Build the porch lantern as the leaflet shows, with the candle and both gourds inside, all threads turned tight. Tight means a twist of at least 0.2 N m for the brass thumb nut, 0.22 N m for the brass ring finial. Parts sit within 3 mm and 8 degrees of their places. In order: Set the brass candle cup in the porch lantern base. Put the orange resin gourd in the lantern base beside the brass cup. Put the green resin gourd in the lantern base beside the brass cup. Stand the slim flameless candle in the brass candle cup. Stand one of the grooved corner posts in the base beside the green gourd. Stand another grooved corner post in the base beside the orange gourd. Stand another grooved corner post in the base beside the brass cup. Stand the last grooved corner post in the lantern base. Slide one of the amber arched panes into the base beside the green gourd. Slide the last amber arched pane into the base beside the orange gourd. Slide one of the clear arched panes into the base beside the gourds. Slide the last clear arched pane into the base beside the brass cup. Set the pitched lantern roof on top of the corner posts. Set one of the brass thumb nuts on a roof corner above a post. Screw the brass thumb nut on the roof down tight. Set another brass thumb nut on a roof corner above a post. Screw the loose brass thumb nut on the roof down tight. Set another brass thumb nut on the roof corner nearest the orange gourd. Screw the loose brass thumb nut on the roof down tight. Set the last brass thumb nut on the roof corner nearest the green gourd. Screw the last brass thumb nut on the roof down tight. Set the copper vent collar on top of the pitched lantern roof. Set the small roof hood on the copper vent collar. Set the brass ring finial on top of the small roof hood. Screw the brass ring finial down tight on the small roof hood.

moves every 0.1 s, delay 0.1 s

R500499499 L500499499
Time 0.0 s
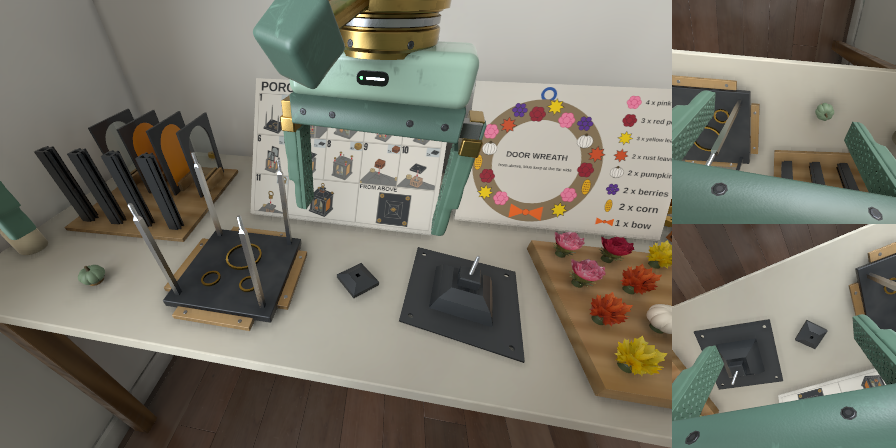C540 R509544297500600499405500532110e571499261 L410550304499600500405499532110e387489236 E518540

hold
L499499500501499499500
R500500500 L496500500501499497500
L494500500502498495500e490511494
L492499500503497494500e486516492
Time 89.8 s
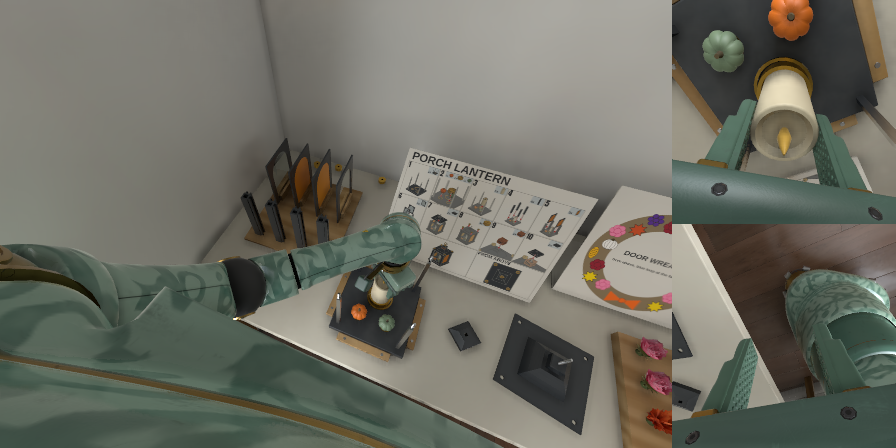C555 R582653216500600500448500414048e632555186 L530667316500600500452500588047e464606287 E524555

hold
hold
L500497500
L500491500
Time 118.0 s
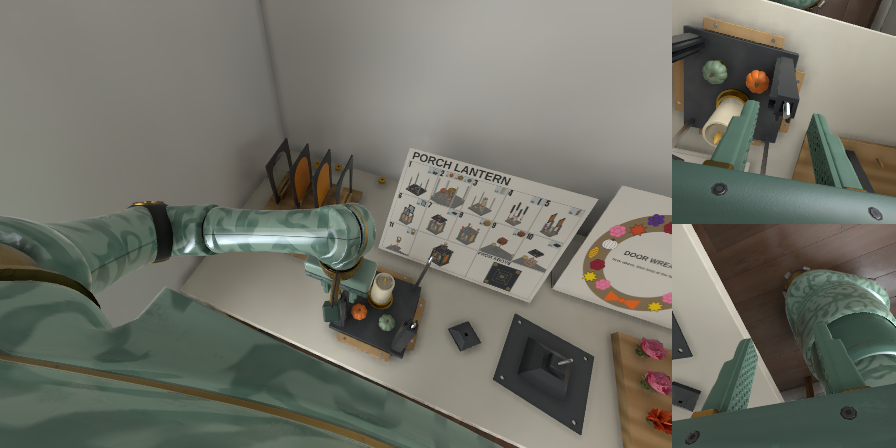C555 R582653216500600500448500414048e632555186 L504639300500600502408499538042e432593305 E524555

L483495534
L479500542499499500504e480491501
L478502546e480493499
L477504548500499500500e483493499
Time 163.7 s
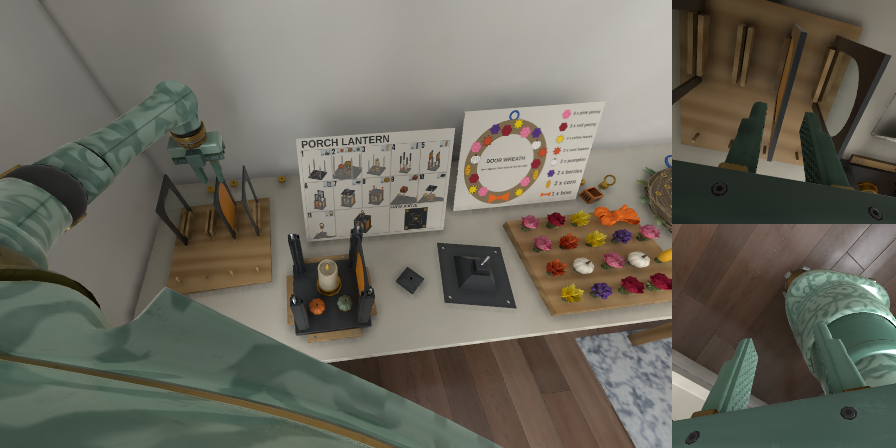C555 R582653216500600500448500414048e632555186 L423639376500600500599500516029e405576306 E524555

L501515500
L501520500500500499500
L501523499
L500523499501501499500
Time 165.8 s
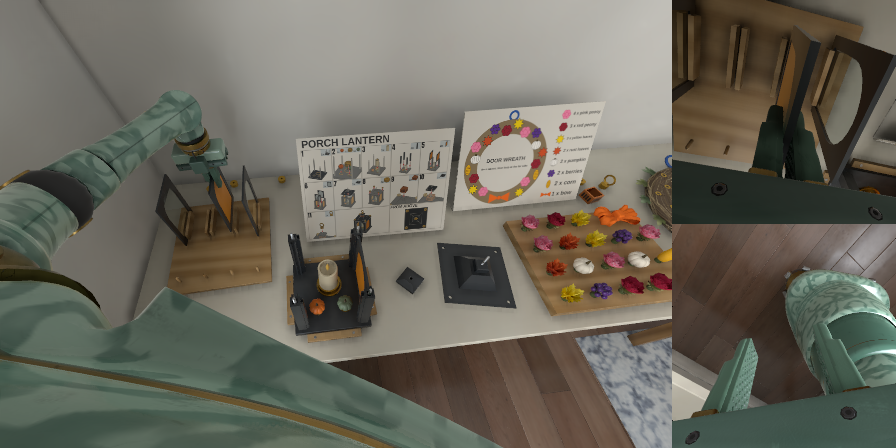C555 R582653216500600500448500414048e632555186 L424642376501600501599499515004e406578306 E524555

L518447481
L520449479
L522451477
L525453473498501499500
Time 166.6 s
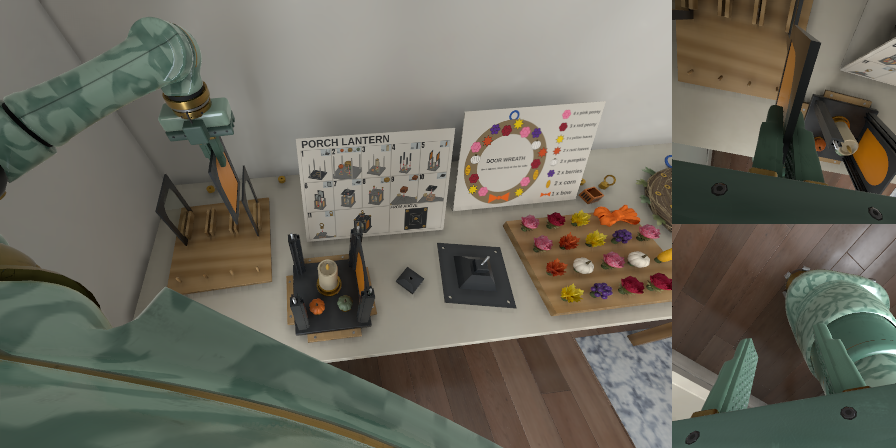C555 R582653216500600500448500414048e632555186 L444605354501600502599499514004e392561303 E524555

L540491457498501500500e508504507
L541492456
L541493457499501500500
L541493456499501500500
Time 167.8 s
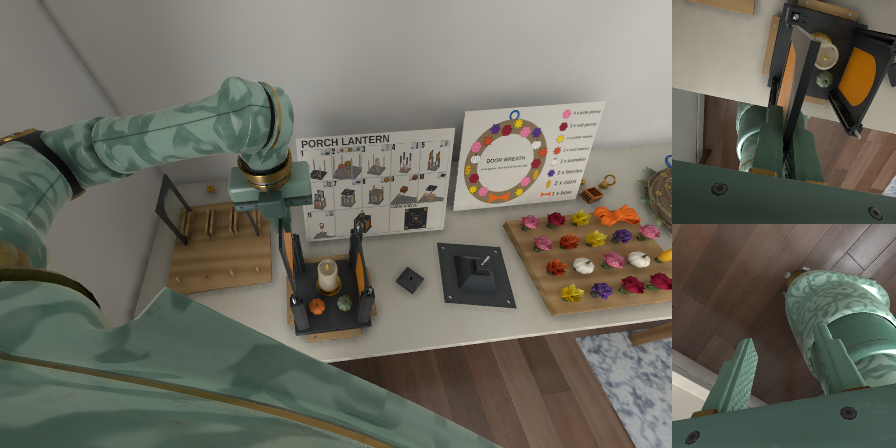C555 R582653216500600500448500414048e632554186 L479607316500600500599500511004e408568313 E524555

hold
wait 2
L500500499
L500502498
L499504498
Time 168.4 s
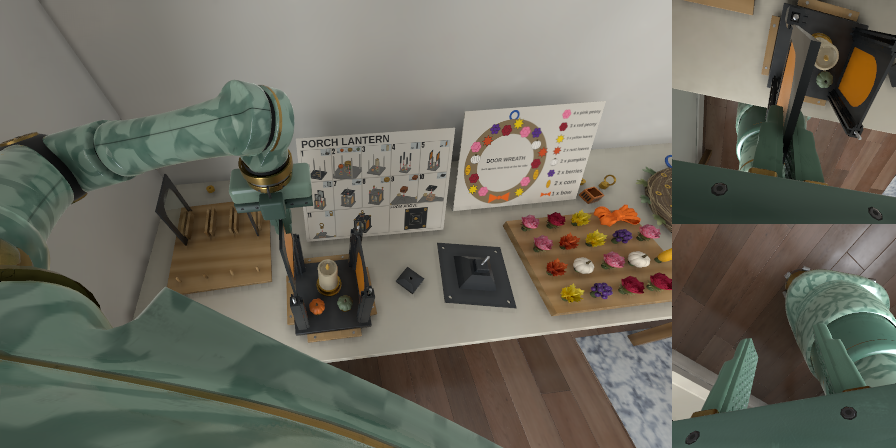C555 R582653216500600500448500414048e632554186 L479607316500600500599500511004e409569313 E524555

L499505498501500501500
L499505498
L500505498
L500505498
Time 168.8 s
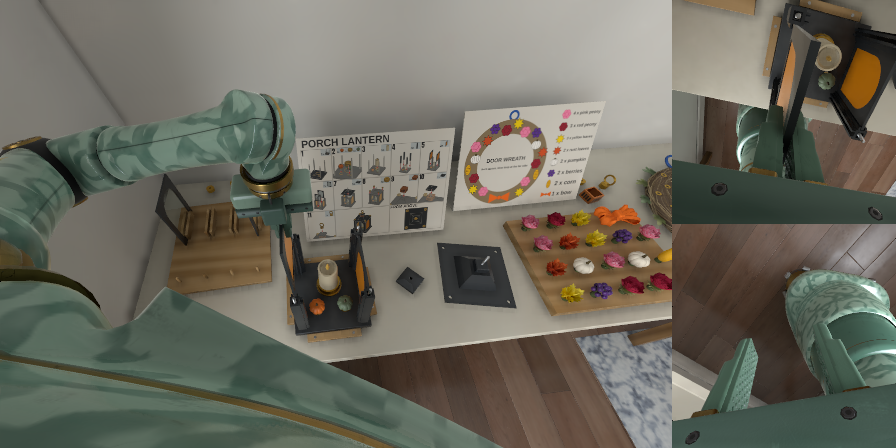C555 R582653216500600500448500414048e632554186 L479609316500600501599500511004e409570312 E524555

L500505499501501500500
L500505500
L500505499500500500500
L499505500
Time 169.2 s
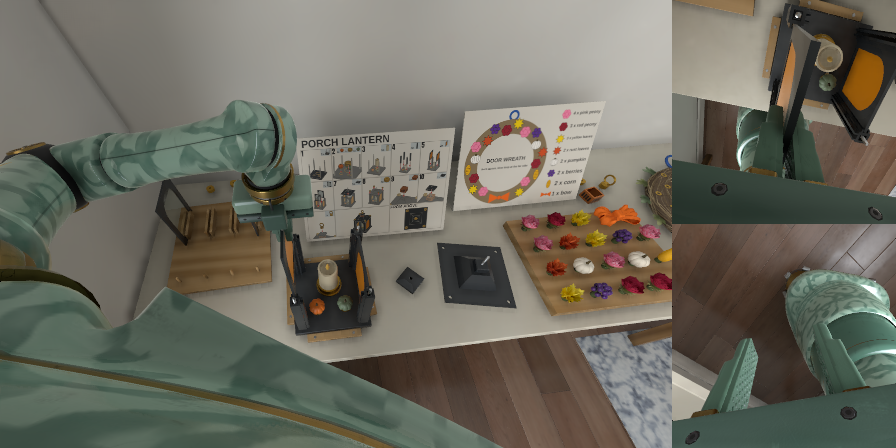C555 R582653216500600500448500414048e632554186 L479612315499600502599500510004e409572311 E524555

L499505500
L500505500
hold
hold
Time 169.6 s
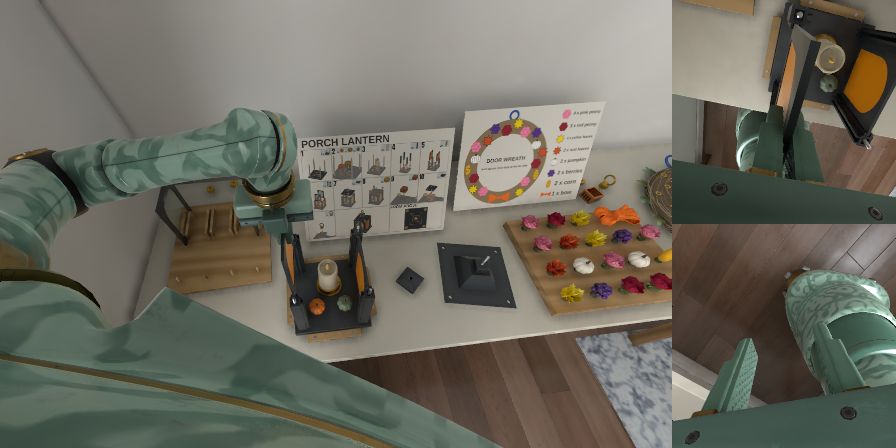C555 R582653216500600500448500414048e632554186 L479614315499600502599500511004e408573310 E524555

hold
L499502499
L499507500
L500516500
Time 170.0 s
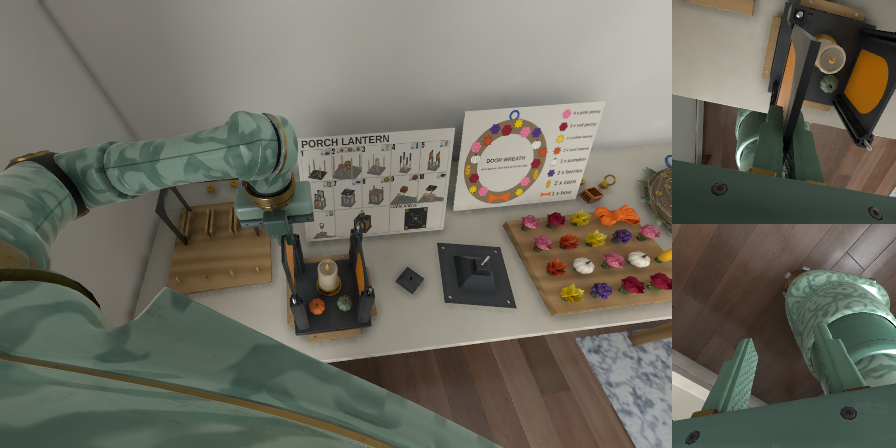C555 R582653216500600500448500414048e632554186 L479615315499600502599500511004e408574310 E524555

L500526500
L500534499
L500538499
L500540499
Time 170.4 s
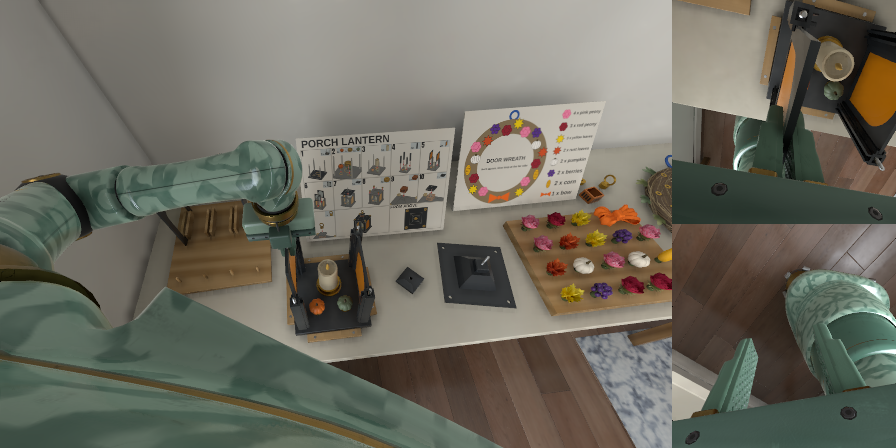C555 R582653216500600500448500414048e632554186 L479625315499600501599501511004e408580306 E524555

L500540499
L500539499
L500538499
L500533499
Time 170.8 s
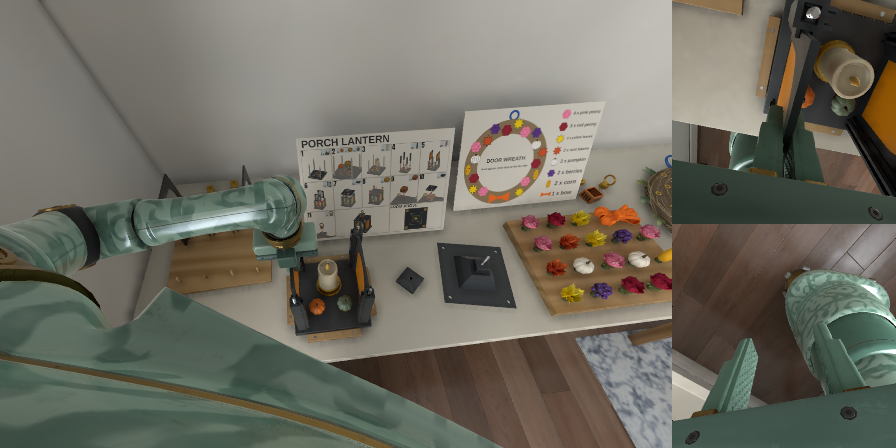C555 R582653216500600500448500414048e632554186 L479644315499600501599501511004e409588299 E524555

L500525499
L500515499
L500507499
hold
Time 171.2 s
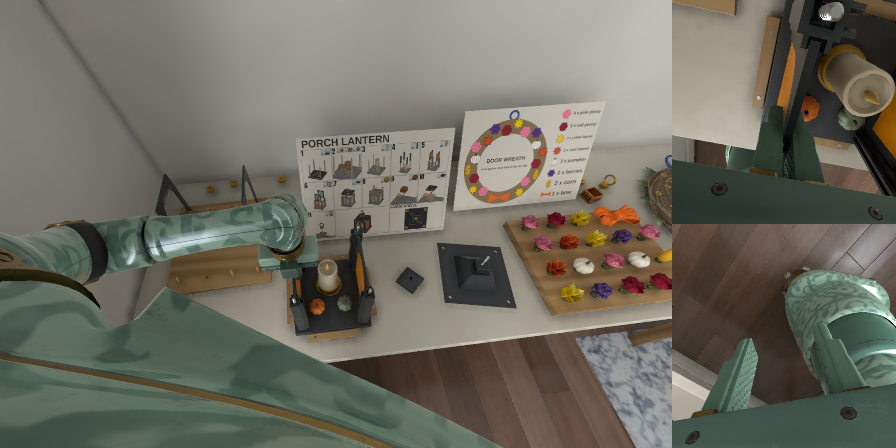C555 R582653216500600500448500414048e632554186 L479653315499600501599501511004e410592295 E524555

hold
Le500504495
Le502513485
Le505520477
Le508522472
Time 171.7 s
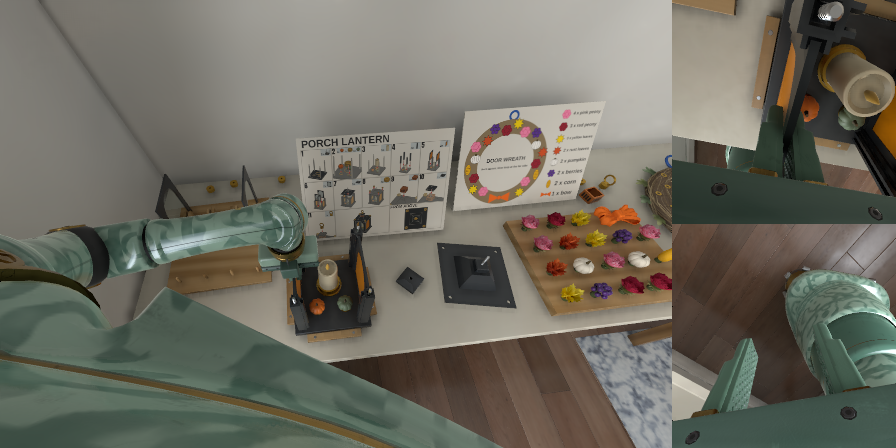C555 R582653216500600500448500414048e632554186 L479653315499600501599501510004e410594293 E524555

Le511522470
Le514522469
Le513519473
L500501499
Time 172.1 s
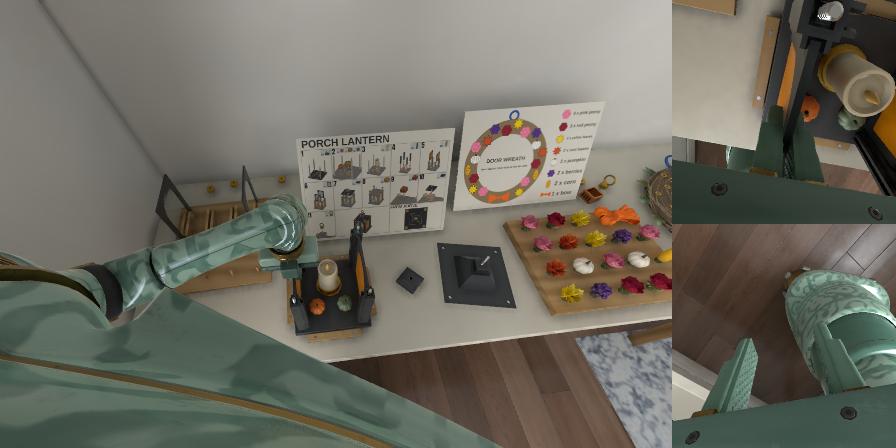C555 R582653216500600500448500414048e632555186 L479654315499600501599501510004e415603281 E524555

hold
hold
L500500500
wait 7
L500500500500500500514
hold
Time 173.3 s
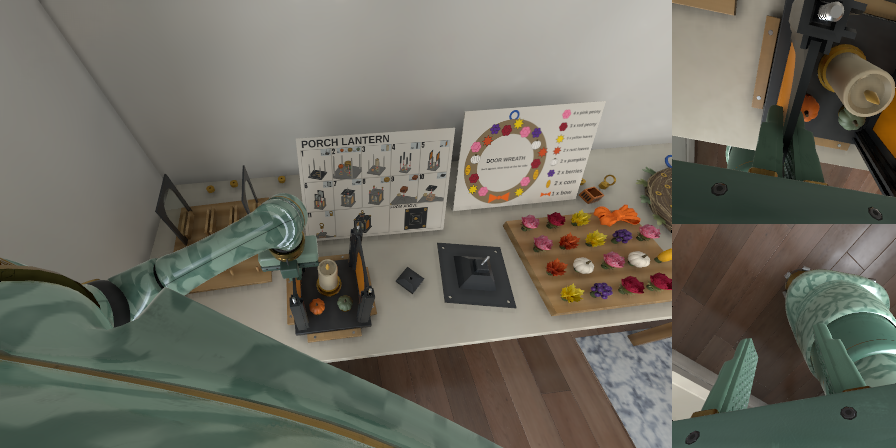C555 R582653216500600500448500414048e632554186 L479653315499600501599501510004e417605278 E524555

hold
hold
L500498500
L500492499
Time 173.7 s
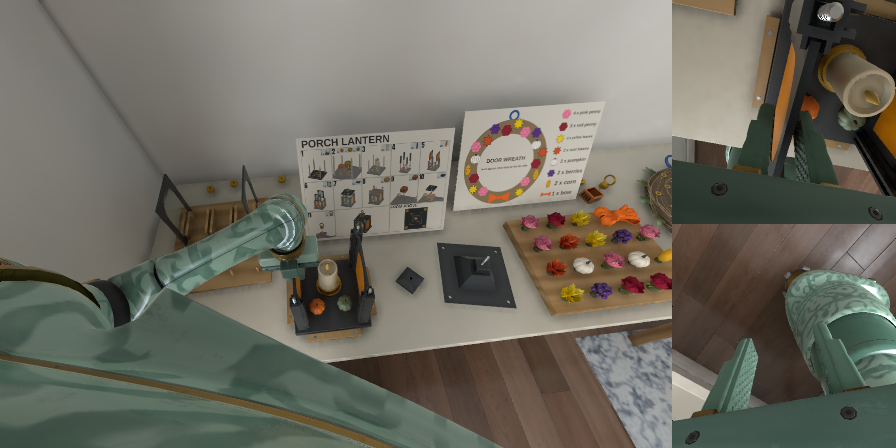C555 R582653216500600500448500414048e632554186 L479653315499600501599501510018e417605278 E524555

L499484499501499500500
L499472500
L499464501
L497464502499500500500
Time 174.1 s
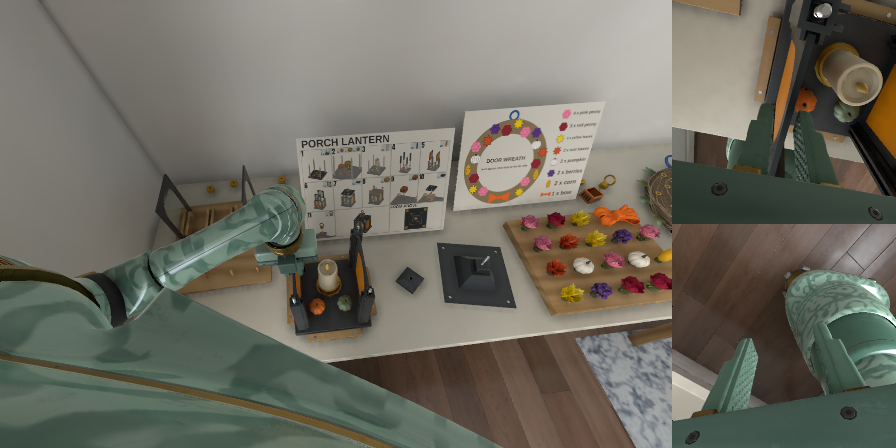C555 R582653216500600500448500414048e632554186 L479645315499600502599500511018e416604281 E524555

L492472505e491487516
L481484512e486489506
L471495518500499500500e481490497
L461501523e477490491
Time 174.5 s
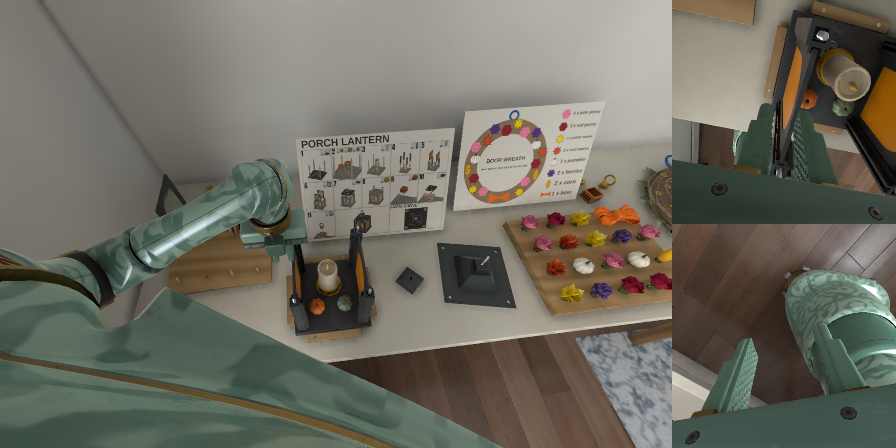C555 R582653216500600500448500414048e632554186 L473635319500600502599500511018e411598287 E524555

L455502527500499500500e476489489
L452502529e478489490
L451502530500499500505e481489491
L451502530e484491493
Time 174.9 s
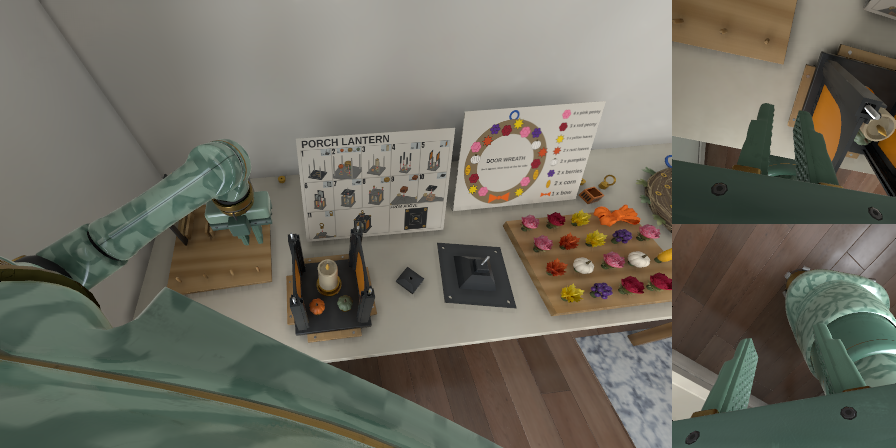C555 R582653216500600500448500414048e632554186 L455636330500600501599500513020e402594283 E524555

L452503529e488492495
L451503529e491493497
L451502529501499500500e494494500
L452502529e497495504
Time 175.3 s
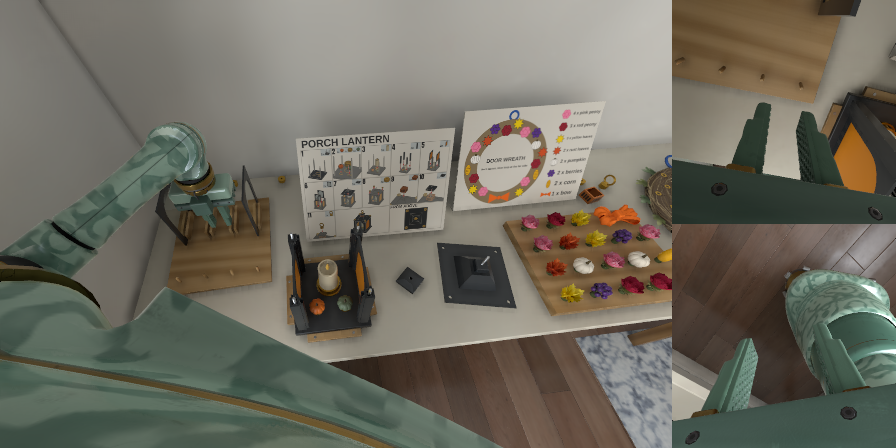C555 R582653216500600500448500414048e632554186 L437637341500600501599500513023e396590281 E524555

L452503529500499501504e499495508
L452502530500499501500e502495512
L452502530e503494515
L452502530501499501500e505493518
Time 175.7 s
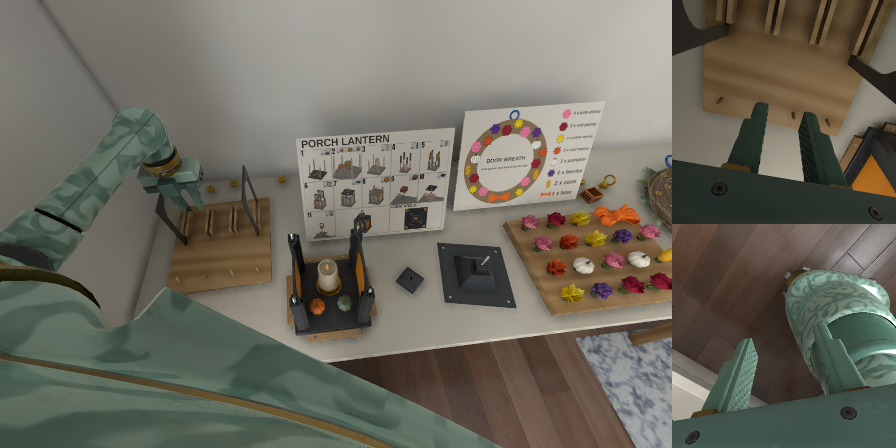C555 R582653216500600500448500414048e632554186 L414638355501600500599499515027e396588283 E524555

L453503529
L455502528501499501500
L462501524501499501503
L472501518
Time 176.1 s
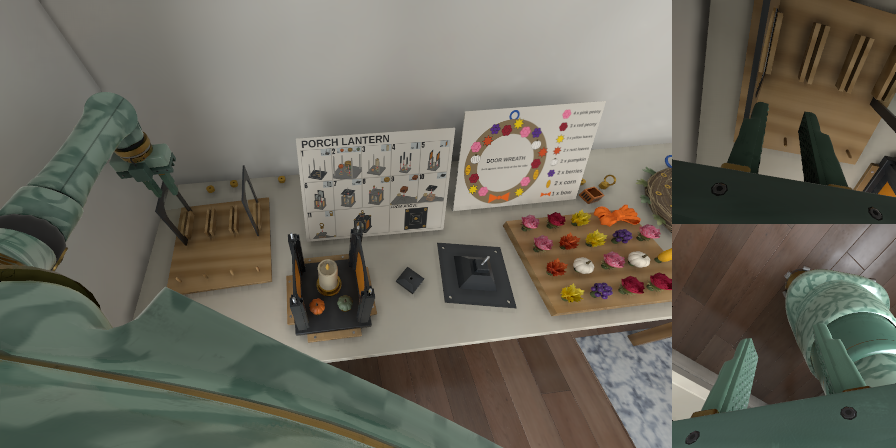C555 R582653216500600500448500414048e632554186 L395639367501600500599499516027e398584292 E524555

L482501511
L492500506
L498499502
hold
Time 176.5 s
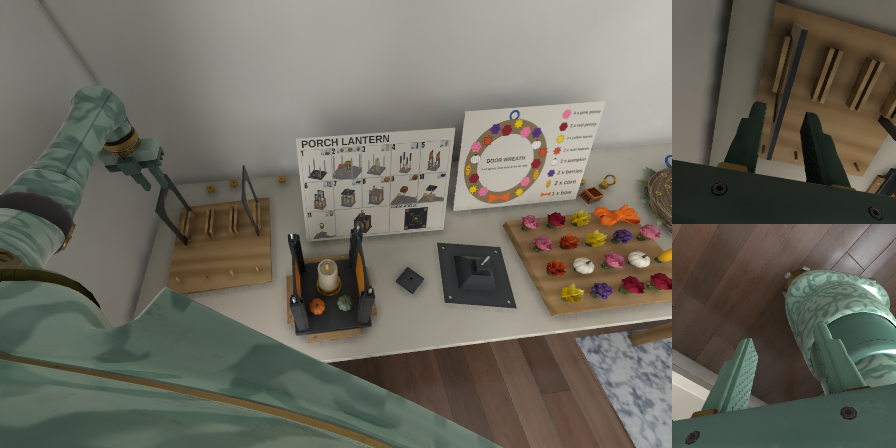C555 R582653216500600500448500414048e632554186 L389639371501600501599499516030e401580299 E524555

L500500500500500500500
hold
hold
L501504500
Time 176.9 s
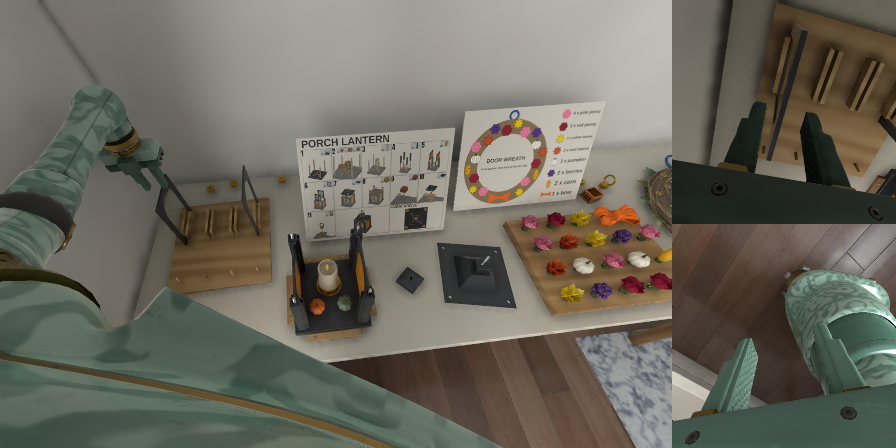C555 R582653216500600500448500414048e632554186 L389639371501600501599499516030e401580299 E524555

L501510500
L501517500500501500500
L500522500500501499500
L501523500500501499500
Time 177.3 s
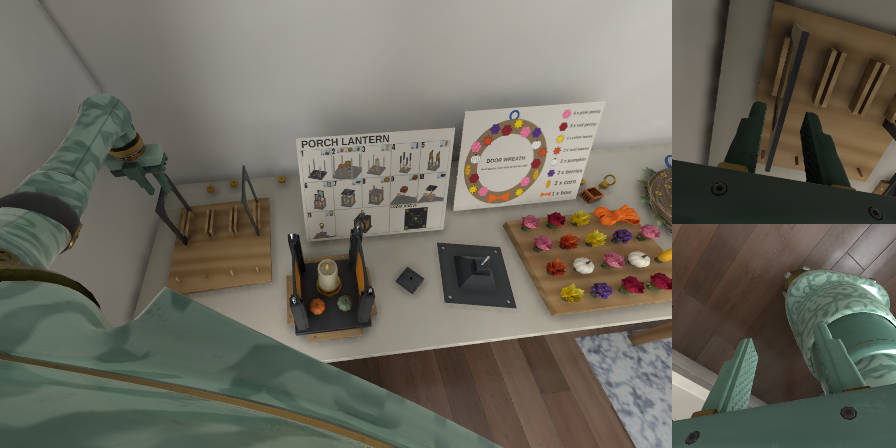C555 R582653216500600500448500414048e632554186 L389645371501600500599499516030e402581300 E524555

L500522500
L501519500
L501514500500501500500
L500506500
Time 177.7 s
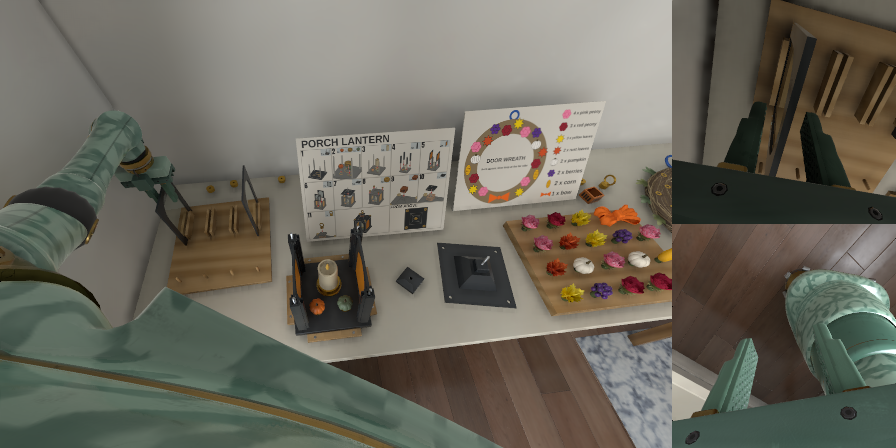C555 R582653216500600500448500414048e632554186 L389653371502600500599498515030e406582302 E524555

hold
hold
L500500500501500500470
hold
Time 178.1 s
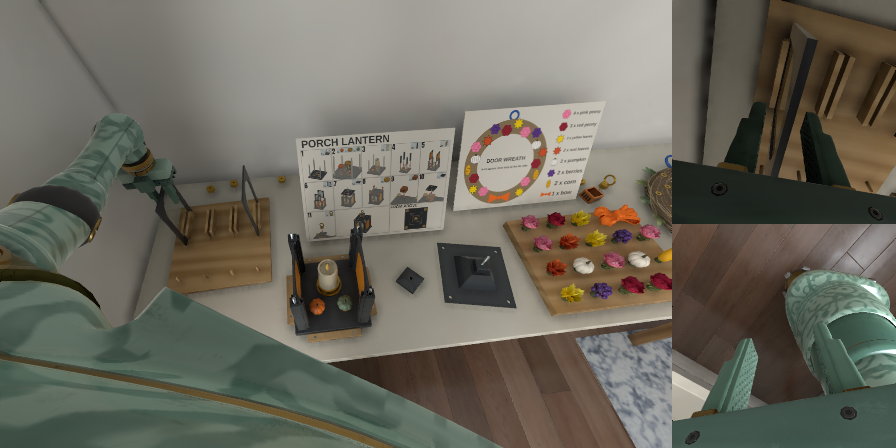C555 R582653216500600500448500414048e632554186 L389654371502600500599498514030e407582303 E524555

hold
hold
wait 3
Le506504502
Le510506503
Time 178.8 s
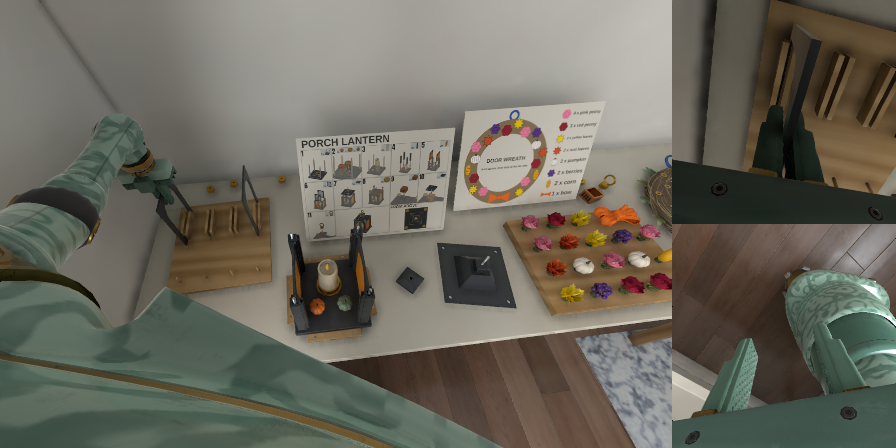C555 R582653216500600500448500414048e632554186 L389654371502600501599498514004e407582303 E524555

Le510506503
hold
hold
L500493500
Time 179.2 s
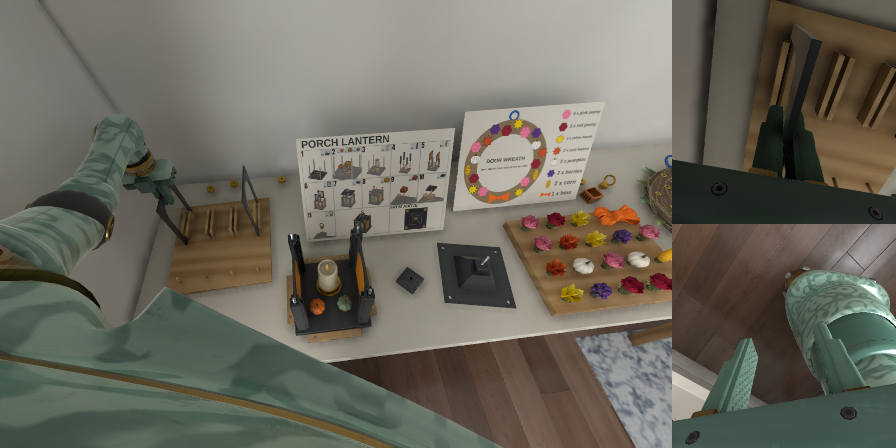C555 R582653216500600500448500414048e632555186 L389655371502600501599498514004e410584303 E524555

L500485500
L501475499500499499500
L504470497
L513471493500495499500
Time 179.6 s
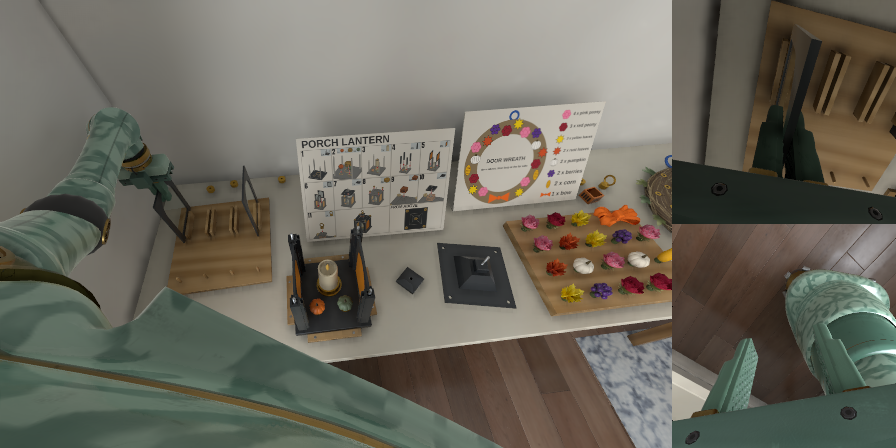C555 R582653216500600500448500414048e632555186 L389649371502600501599498515004e409585301 E524555

L522475487499491499500
L532479479499487499500e506523479
L539478474499485500500
L542479472498483500500
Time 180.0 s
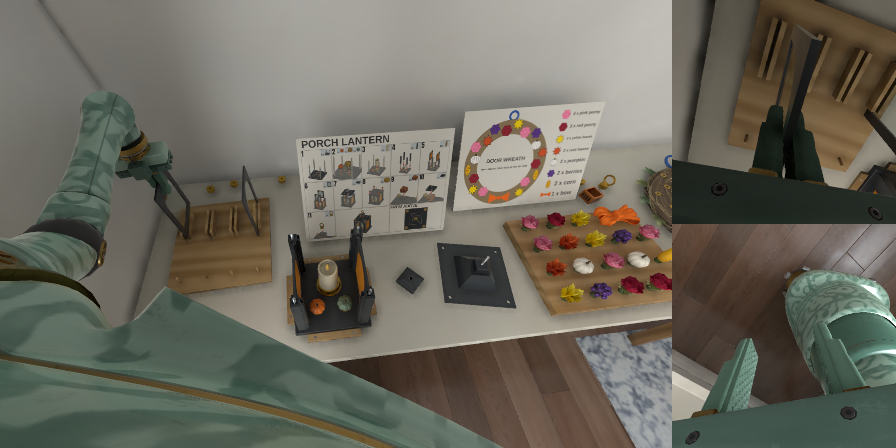C555 R582653216500600500448500414048e632555186 L398638366502600502597497526004e408591293 E524555

L543478472498482500500e491506480
L543478473498482499500e469488483
L544478473498483499500e459474489
L544479472498483498500e465472496
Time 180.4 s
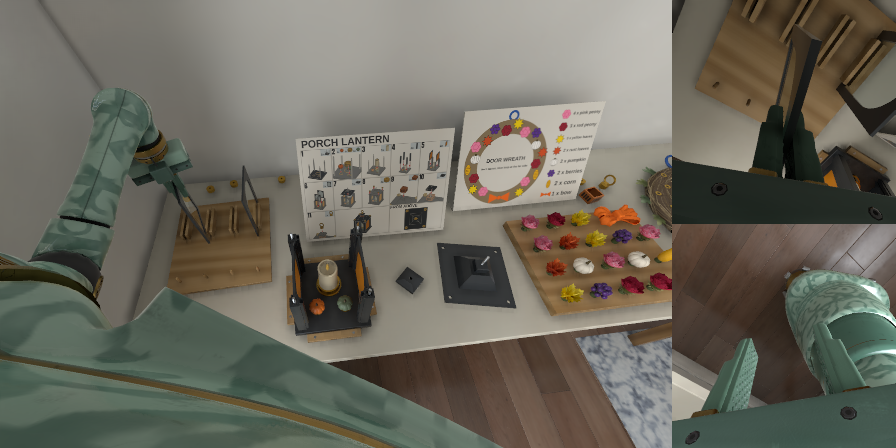C555 R582653216500600500448500414048e632555186 L415629355501600502587499549004e404595284 E524555

L545479471498483498500e476475501
L545478471498483499500e483477507
L544478472498483499500
L544478472499483499500
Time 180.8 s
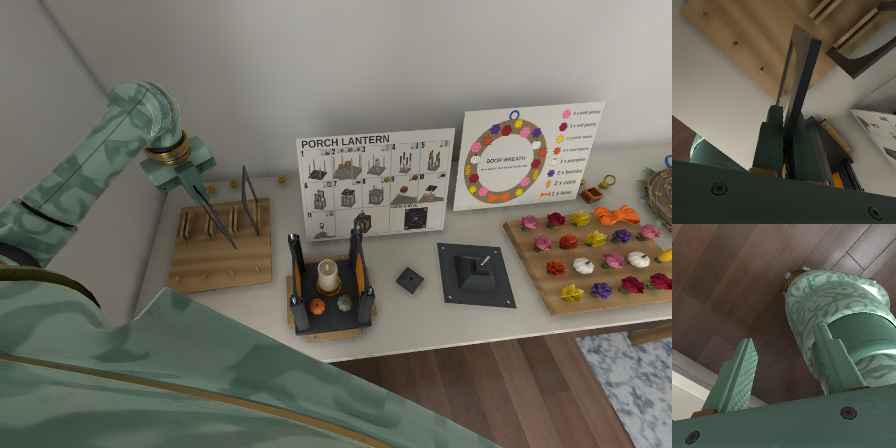C555 R582653216500600500448500414048e632555186 L433620343501600501573498568004e393584284 E524555

L544478472499483499500e497477522
L545479471498482500500e505481527
L546481471498482500500e512486529
L546483471499482500500e519491530
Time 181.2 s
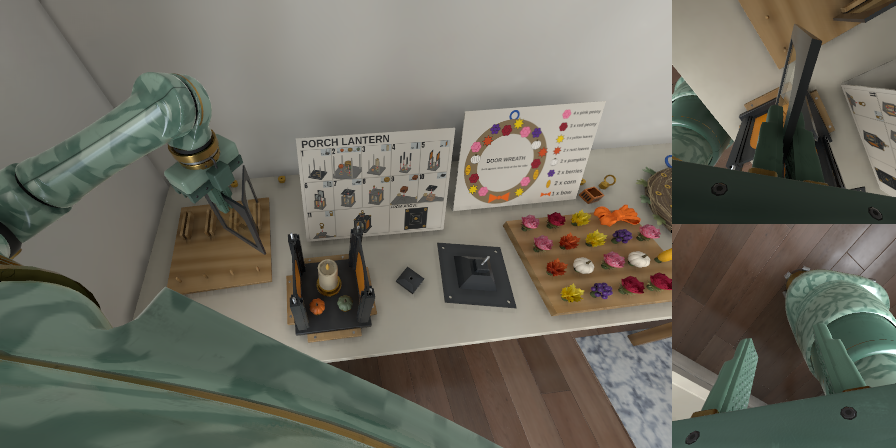C555 R582653216500600500448500414048e632554186 L451612331501600501554499584004e392575293 E524555

L546486471499482499500e525496530
L546489470499481499500e532498532
L547491470499481500500e538498533
L547492470499482500500e544497532
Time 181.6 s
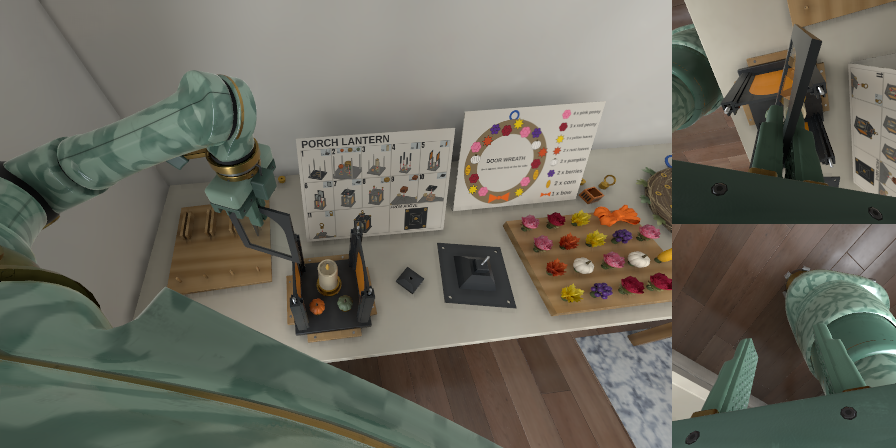C555 R582653216500600500448500414048e632554186 L470606319501600501530499595004e402572306 E524555

L547492469499482500500e549495531
L545493470499482500500e551494528
L543494472499483500500e551493523
L535499478499486500500
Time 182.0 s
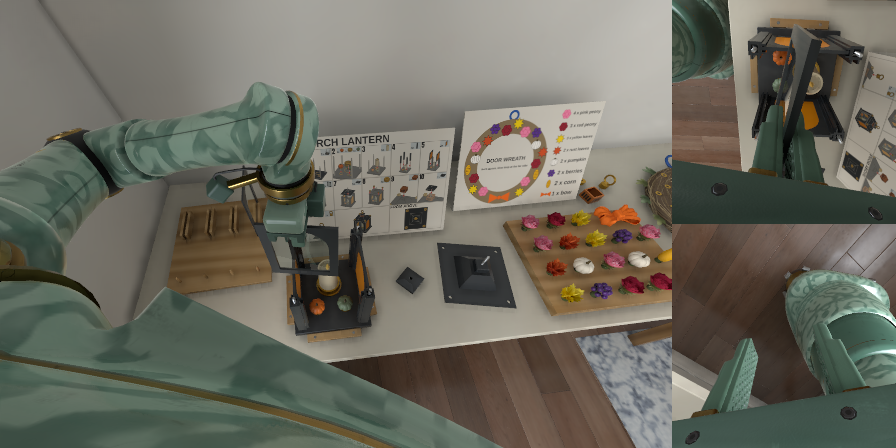C555 R582653216500600500448500414048e632554186 L489603307500600501504499600004e421570319 E524555

L524504485499490500500
L512510491500494500500
L505512496
L501509499
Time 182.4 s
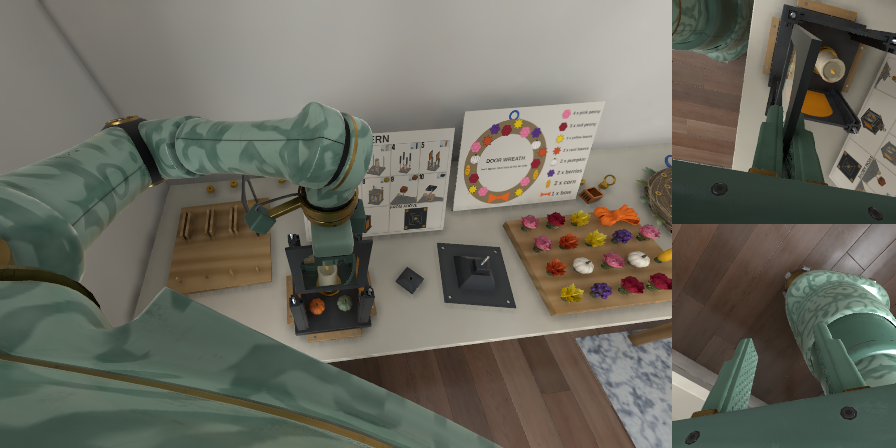C555 R582653216500600500448500414048e632555186 L499604301500600500490500599004e434570322 E524555

hold
L500500500
hold
hold
hold
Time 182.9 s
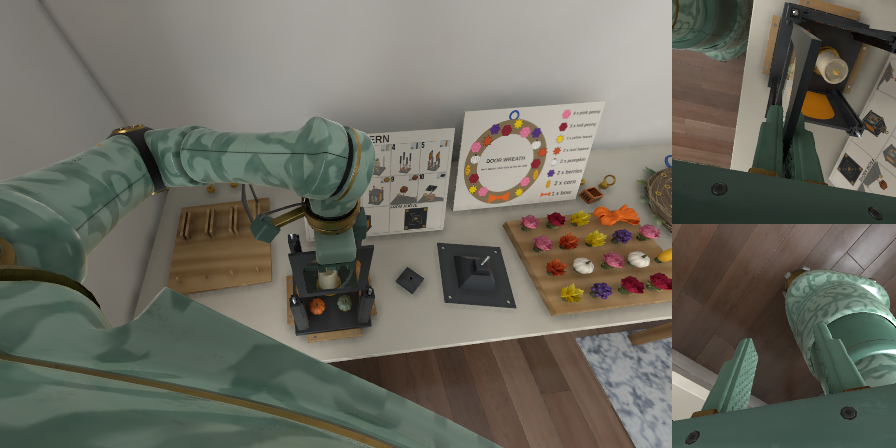C555 R582653216500600500448500414048e632555186 L500608300500600501489499599004e435573321 E524555

L500500500
L500503499
L499504498
L499505497
L499505497
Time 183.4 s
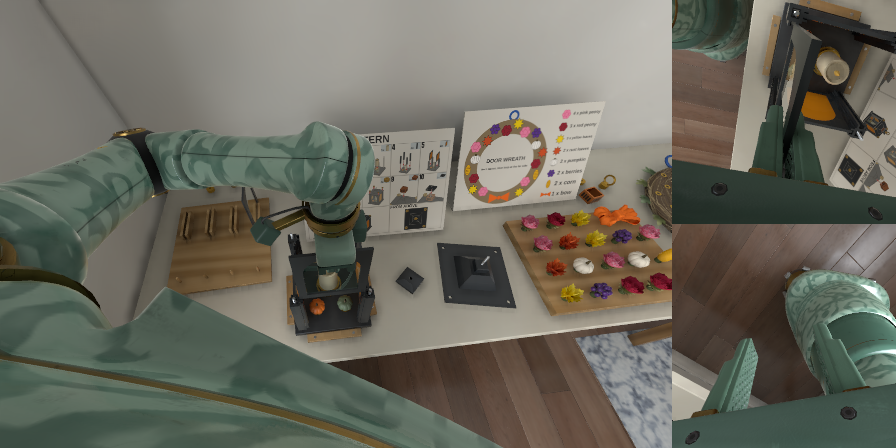C555 R582653216500600500448500414048e632555186 L500609300500600501489499599004e434573321 E524555

L500505498501500500500
L500505499
L500506499e499509495
L500506499
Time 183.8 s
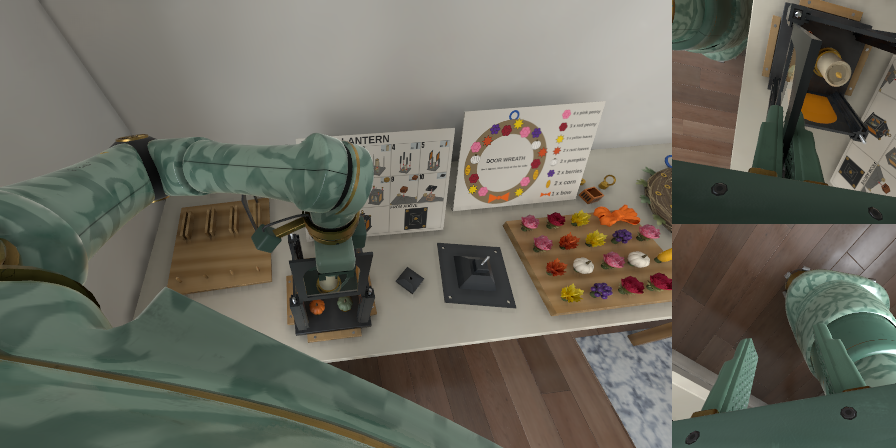C555 R582653216500600500448500414048e632555186 L500612299500600502489498599004e434575320 E524555

L500505500
L500505500
L500505500
L500504500
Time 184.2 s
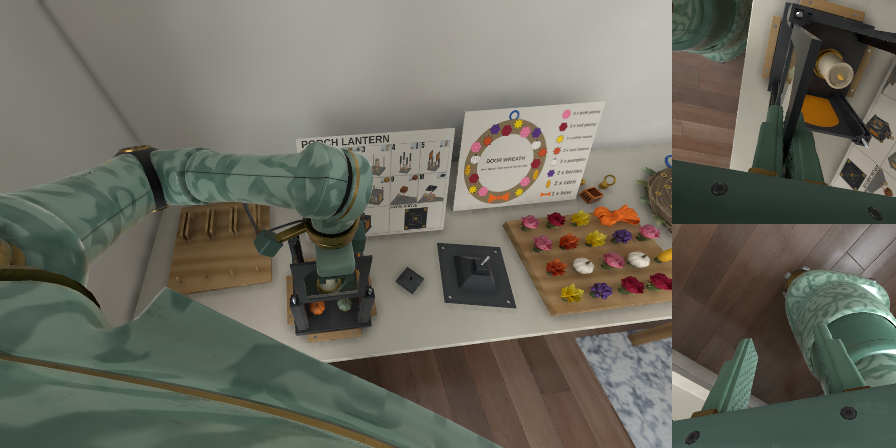C555 R582653216500600500448500414048e632555186 L500614299500600502489498599004e434578318 E524555

L499502499
hold
L500500500
hold
L500501500
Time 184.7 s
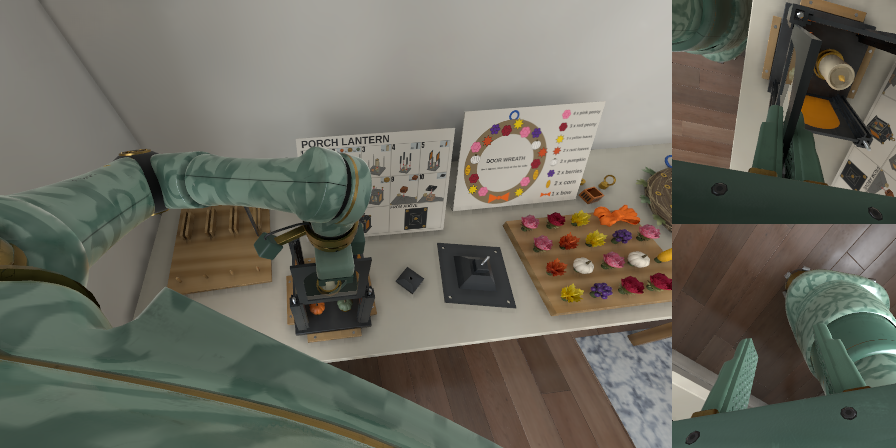C555 R582653216500600500448500414048e632555186 L500615299500600502489498599004e434579317 E524555

L500506500
L500515500
L500526499
L500533499
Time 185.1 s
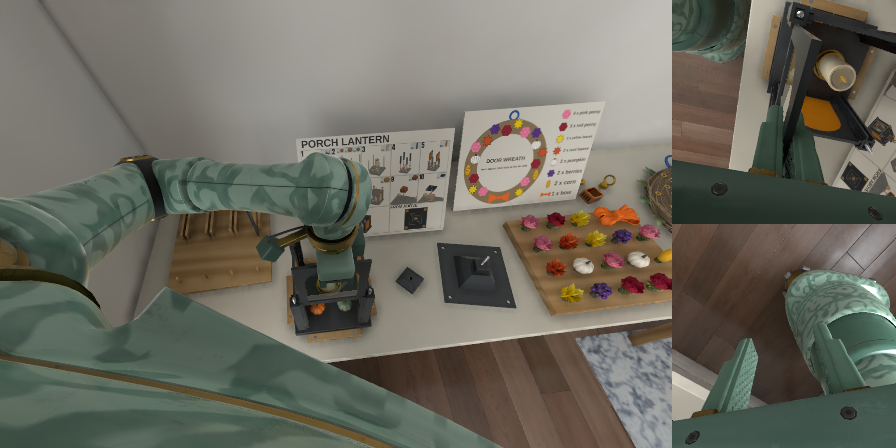C555 R582653216500600500448500414048e632555186 L500618299500600502489498599004e433582315 E524555

L500538499
L500540499
L499541499
L499540499
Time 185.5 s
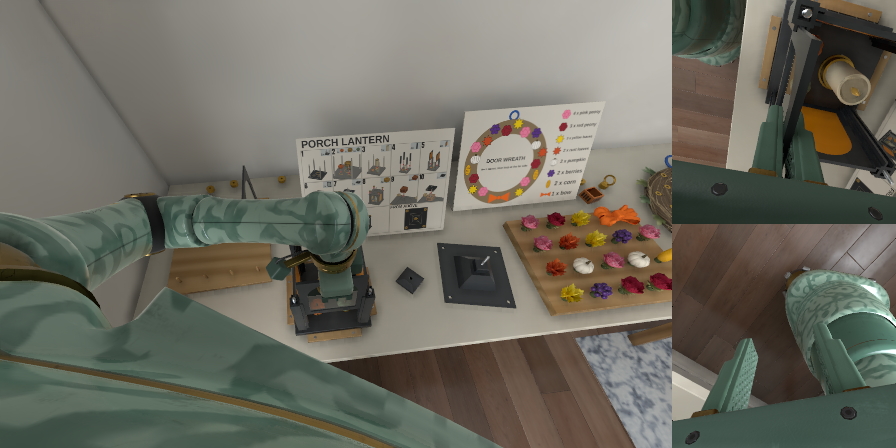C555 R582653216500600500448500414048e632555186 L500634299499600502489498599004e430592306 E524555

L500539500500499499500
L500535499
L500526499
L500516499
